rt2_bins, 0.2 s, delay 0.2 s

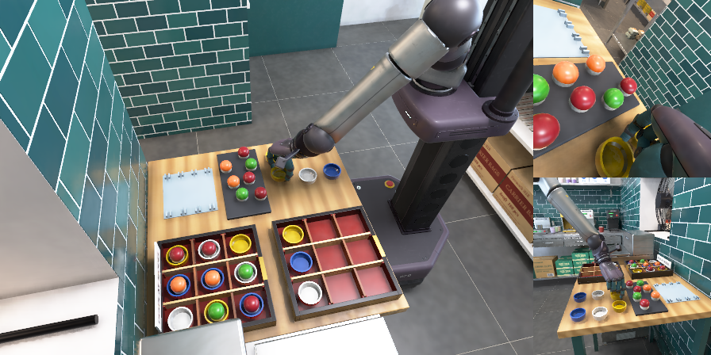R 528 131 30, 0 0 -100, 56 -83 0, 31, tips 15 16 124, 15 78 125, 6 44 68, -10 40 61, -21 40 55. Base. Camera 659 815 831, -8 -64 -77, -99 13 0

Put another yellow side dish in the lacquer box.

0 120 161 136 128 128 134 213 128 128 128 128 128 128 128 128 127 128 128 127 128 128 127 128 128 128
